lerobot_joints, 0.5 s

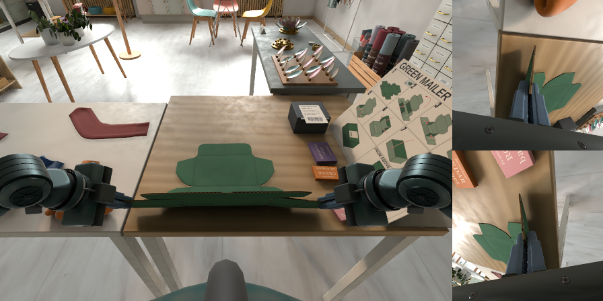R joints 17 64 -28 132 59 -70 137, 397 -222 99, 40 31 -86, -91 1 -42, 3. L joints 16 64 -27 132 59 -70 137, 398 227 100, 40 -31 -86, 91 2 42, 3. Torso joints 414. Base. Head 0 43. Camera 111 0 528, 73 0 -68, 0 -100 0
{"right_j1.pos": 17.1, "right_j2.pos": 63.7, "right_j3.pos": -28.4, "right_j4.pos": 131.7, "right_j5.pos": 58.9, "right_j6.pos": -70.0, "right_j7.pos": 137.2, "right_grip.pos": 3, "left_j1.pos": 16.1, "left_j2.pos": 64.1, "left_j3.pos": -27.0, "left_j4.pos": 131.7, "left_j5.pos": 59.1, "left_j6.pos": -69.9, "left_j7.pos": 137.0, "left_grip.pos": 3, "t1.pos": 414.4, "forward.pos": 0.0, "left.pos": 0.0, "turn_left.pos": 0.0, "pan.pos": 0.0, "tilt.pos": 43.1}

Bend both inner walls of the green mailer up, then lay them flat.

{"right_j1.pos": 46.0, "right_j2.pos": 44.7, "right_j3.pos": -40.7, "right_j4.pos": 91.7, "right_j5.pos": 87.8, "right_j6.pos": -103.2, "right_j7.pos": 129.7, "right_grip.pos": 0, "left_j1.pos": 46.4, "left_j2.pos": 44.7, "left_j3.pos": -39.8, "left_j4.pos": 91.7, "left_j5.pos": 88.5, "left_j6.pos": -103.6, "left_j7.pos": 129.8, "left_grip.pos": 0, "t1.pos": 414.6, "forward.pos": 0.0, "left.pos": 0.0, "turn_left.pos": 0.0, "pan.pos": 0.0, "tilt.pos": 43.1}
